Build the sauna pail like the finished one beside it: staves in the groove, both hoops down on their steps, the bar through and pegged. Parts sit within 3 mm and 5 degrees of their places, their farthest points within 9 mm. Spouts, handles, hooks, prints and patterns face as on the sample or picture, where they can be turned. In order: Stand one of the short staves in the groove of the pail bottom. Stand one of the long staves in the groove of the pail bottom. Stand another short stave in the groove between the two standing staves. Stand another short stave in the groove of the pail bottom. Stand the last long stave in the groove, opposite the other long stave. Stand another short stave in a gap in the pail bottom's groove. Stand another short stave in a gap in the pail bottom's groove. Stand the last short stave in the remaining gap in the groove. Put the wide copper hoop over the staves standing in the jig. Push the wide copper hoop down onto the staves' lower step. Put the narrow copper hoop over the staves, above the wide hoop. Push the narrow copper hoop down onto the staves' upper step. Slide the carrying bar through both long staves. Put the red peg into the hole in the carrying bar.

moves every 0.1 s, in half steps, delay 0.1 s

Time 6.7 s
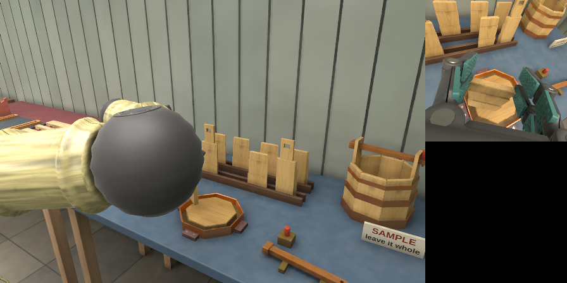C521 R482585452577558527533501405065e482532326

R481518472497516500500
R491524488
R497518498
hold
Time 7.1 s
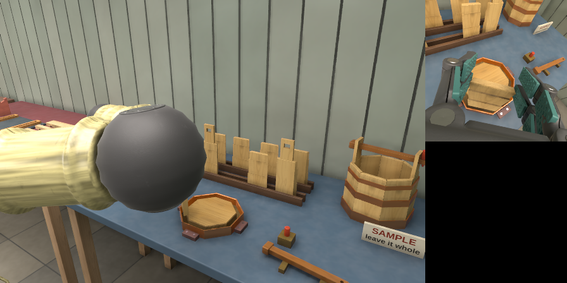C521 R477589445580558517521500402065e483533329

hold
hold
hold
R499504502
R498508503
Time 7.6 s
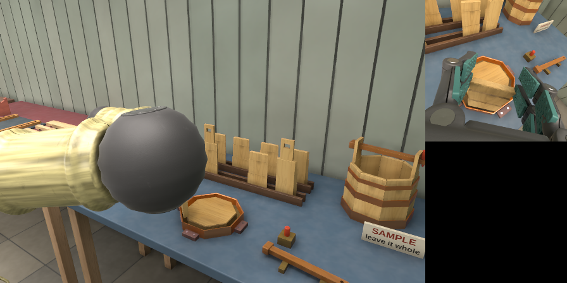C521 R477590445580558517521500402065e483533329

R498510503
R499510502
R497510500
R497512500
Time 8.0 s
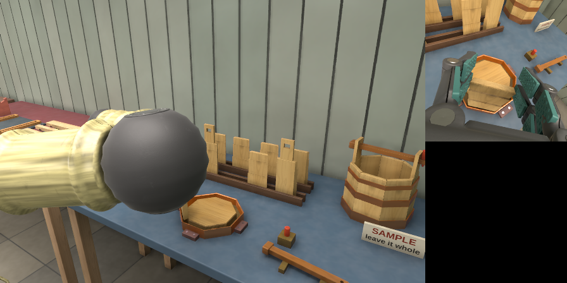C521 R477591445580558517521499402065e483534330

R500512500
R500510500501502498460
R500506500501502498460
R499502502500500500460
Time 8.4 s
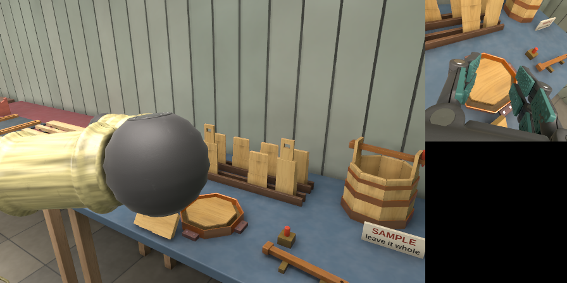C521 R477594445580558517521500402055e483535330

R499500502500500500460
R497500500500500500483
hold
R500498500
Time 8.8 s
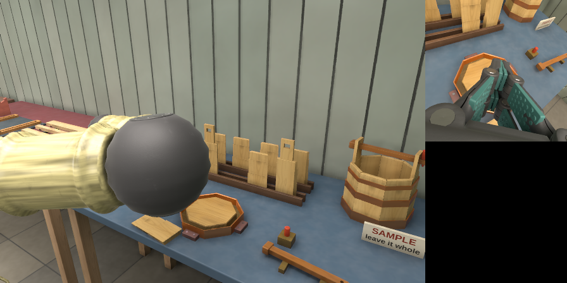C521 R477595445580557516520500402000e484536331

R499500502500494503540
R494506501498486509540
R488512499495474514540
R483518499492462519540
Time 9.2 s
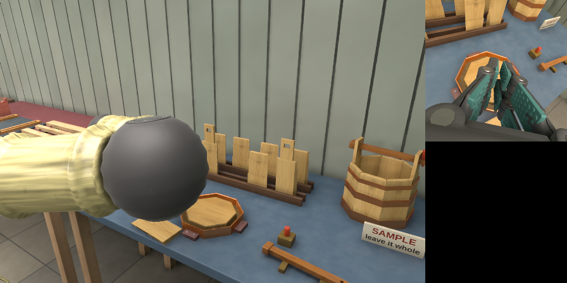C521 R476595445577560520525500403016e483536328

R478520498490454525540
R476520499486450527500
R476522499485450526500
R478522498482450524500
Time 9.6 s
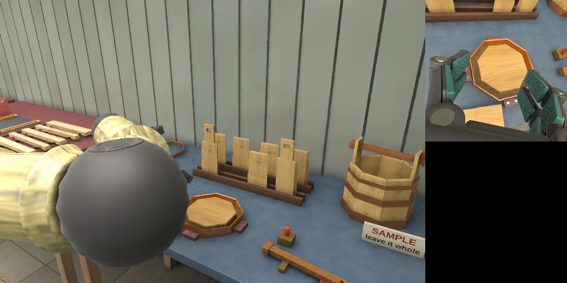C521 R472600445557574536555499416081e478536312

R478522498480450522500
R477522497480450520500e492502478
R477522497476450517500e499500494
R478522496475450516500
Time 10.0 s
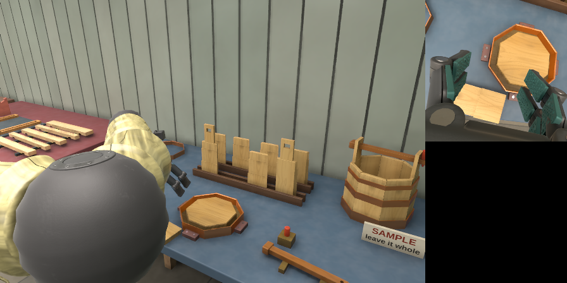C521 R468604444532586541579499439081e475536305

R478520498473450512500
R480520497473450509500
R478522496471450508500
R478522496469450504500e520486556
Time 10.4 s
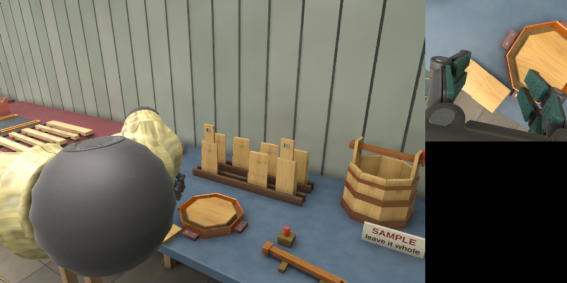C521 R462610443507596529597500477081e477534310

R480520497470452499500e520488562
R480520497471452498500
R479522494471450495500
R481520495472450493500
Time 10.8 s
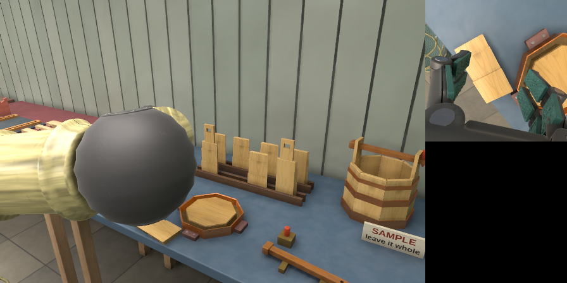C521 R458614442499599510599500511081e481531323

R481520495473452489500
R482520496474452488500
R481520498475452486500e509488573
R481518498478454483500
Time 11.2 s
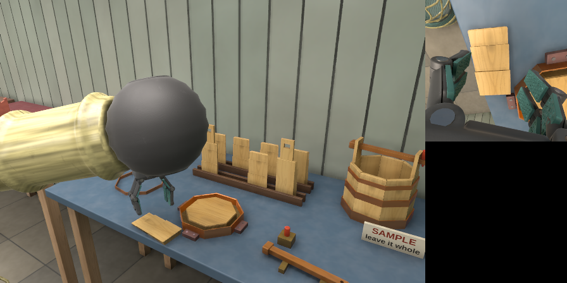C521 R454620441508599487586500551081e483526339

R485516496482460484500
R490510497487472487500
R493506499493484492500
hold
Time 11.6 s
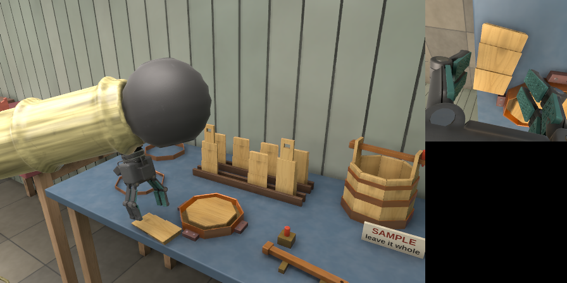C521 R451623440522595479568500573081e484523352

hold
R500500500500500500500
hold
R499506502
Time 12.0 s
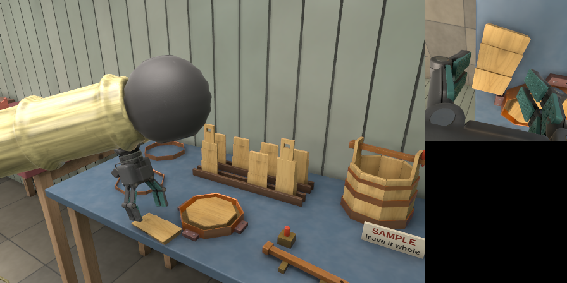C521 R450623440526594478565500576081e484523353

R500516500
R500526500498500499500
R500530500
R499528502
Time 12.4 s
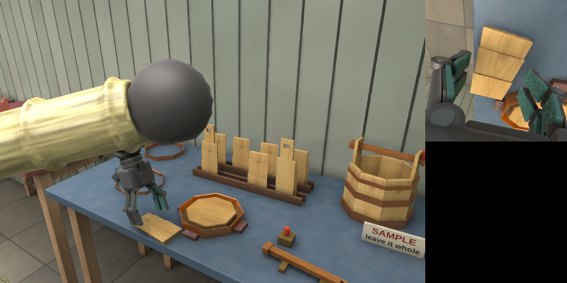C521 R450628440526594478565500576081e485524355

R498522499
R498516499
hold
hold
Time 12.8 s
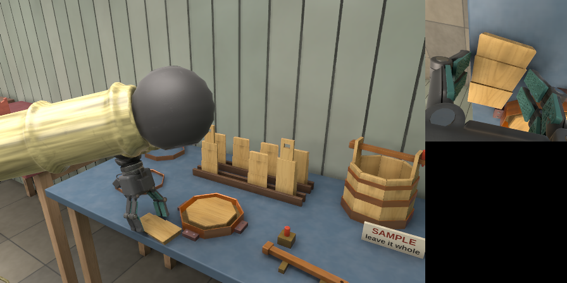C521 R450632440526594478565500576081e485527357

R500498500500500500485
hold
hold
hold
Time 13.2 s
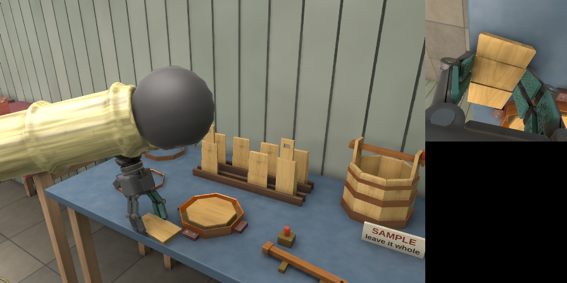C521 R450632440526594478565500576069e485527357

hold
R499500502501500498496
hold
R500500500500500500500
hold
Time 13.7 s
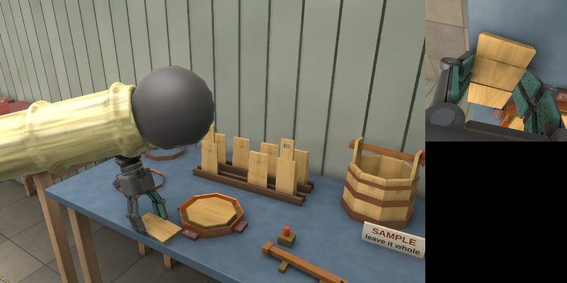C521 R450632440527594478565499576068e485527357

R500498500
R500486500
R499470502e497490490
R502462504
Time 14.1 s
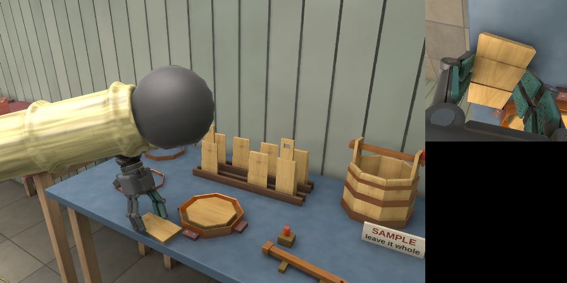C521 R451631440526594478565500576068e485526356

R505462506
R507464513
R509472515
R505484509
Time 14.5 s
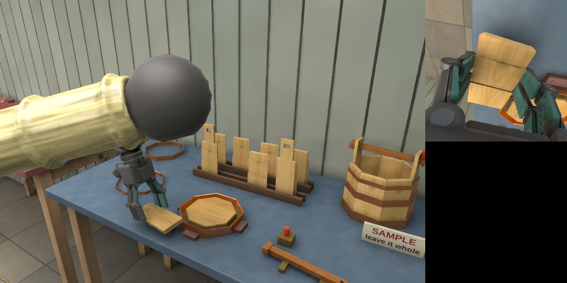C521 R451624441526594478565500576068e484522354

hold
hold
hold
R500484500502502501500
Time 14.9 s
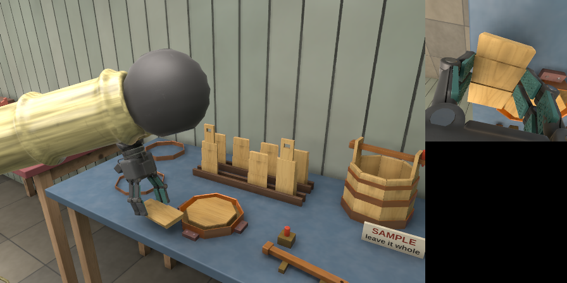C521 R452621443526594478565500576068e484521355

R504468498503504502500
R508466493510514510500
R513470493516524518500
R520478490523530523500e496530401
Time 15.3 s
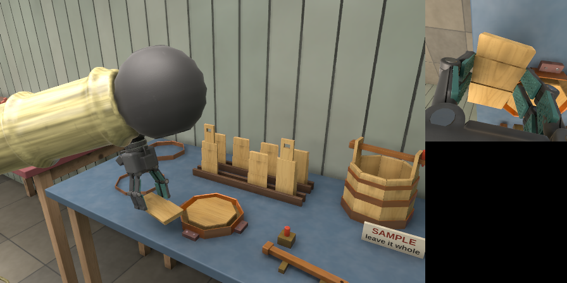C521 R454615442519596481571499571068e483520349

R521486489527534524500
R520488488531534522500
R521488489532534520500
R521488489534536519500
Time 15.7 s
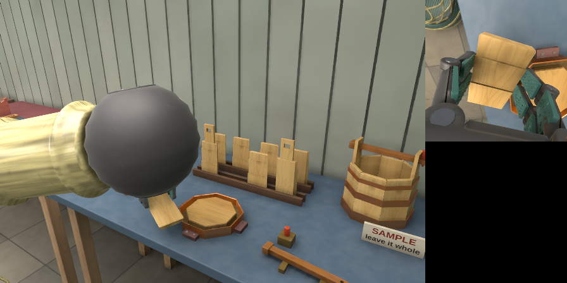C521 R458611440500600501586500551068e481527327

R523488490535536517500
R523488490536534513500
R521488489535534510500
R521486489537534508500
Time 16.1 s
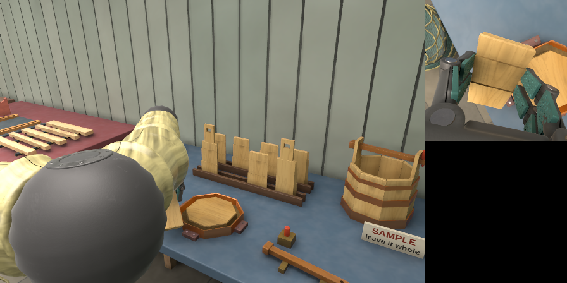C521 R463609438492597525596500529068e475535305

R524486488538536507500
R524488488538536504500
R523488490537534501500
R523486490538534497500
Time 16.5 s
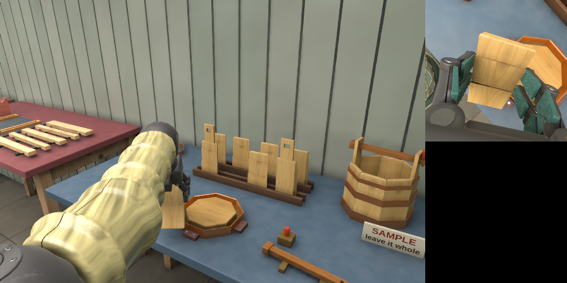C521 R469606434500583555600501499068e465544285

R524486488538534494500
R524486488536534493500
R524488488536534490500
R520488490531530489500
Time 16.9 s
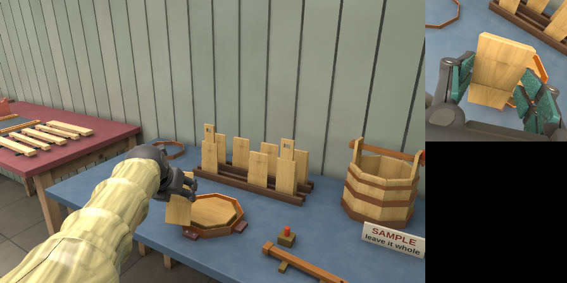C521 R474603432517567572597501476068e454551272

R517490491529526489500
R518492494524524488500
R516496492523524487500
R516500492523524487500
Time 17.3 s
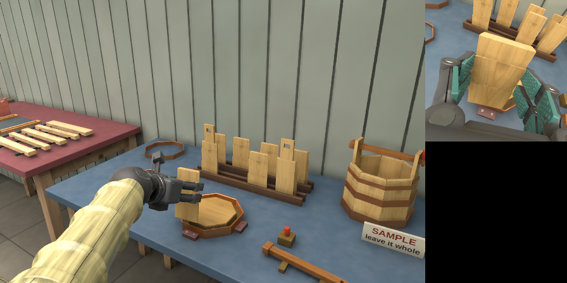C521 R480601430540546579589501455068e448555266

R509510495517516491500
R504520498509508495500
R503516500
hold
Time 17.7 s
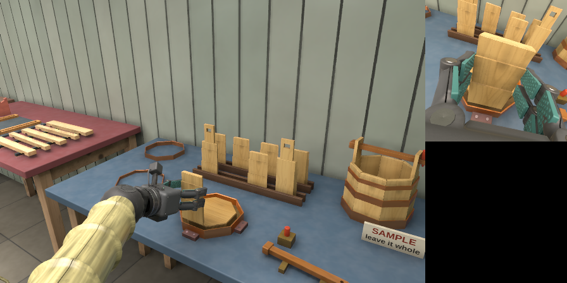C521 R482604428551535579584501446068e448557266

hold
hold
R499500502
R499502502
R500506500501500498500
